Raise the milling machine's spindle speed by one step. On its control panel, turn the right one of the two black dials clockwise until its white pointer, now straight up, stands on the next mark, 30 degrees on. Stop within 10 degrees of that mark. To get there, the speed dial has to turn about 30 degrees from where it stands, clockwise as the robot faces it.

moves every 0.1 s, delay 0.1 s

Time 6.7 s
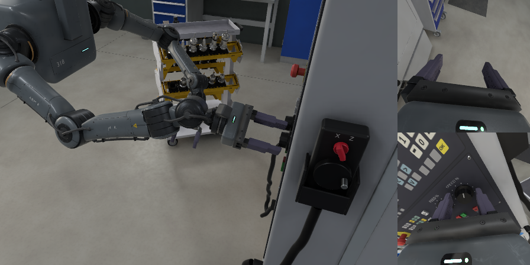C537 R545611392595515474469550419055e412636429 L483722521473568432405494531094e462636622

R461494510
R467494509
R479496507e488514501
R491498503
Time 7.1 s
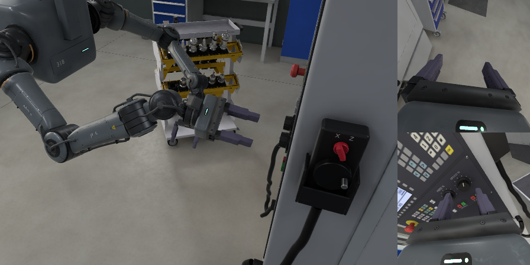C537 R530609396595515473469550419055e403646428 L483722521473568432405494531094e463636622

hold
hold
hold
hold
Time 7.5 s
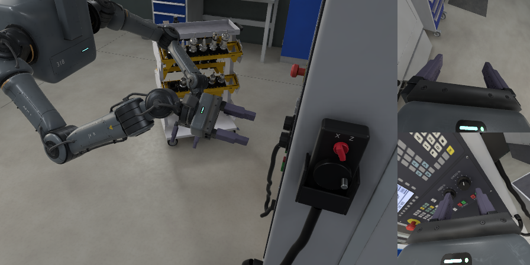C537 R530609396595515474469550419055e403646428 L483722521473568432405494531094e463636622

hold
hold
hold
hold
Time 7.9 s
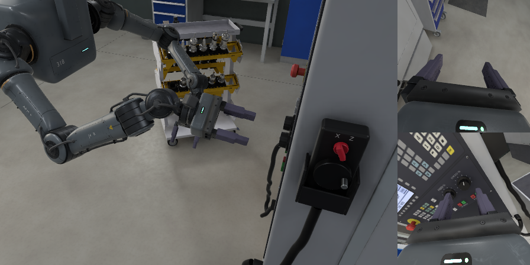C537 R530609396595515474469550419055e403646428 L483722521473568432405494531094e462636622

hold
hold
hold
hold
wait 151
done
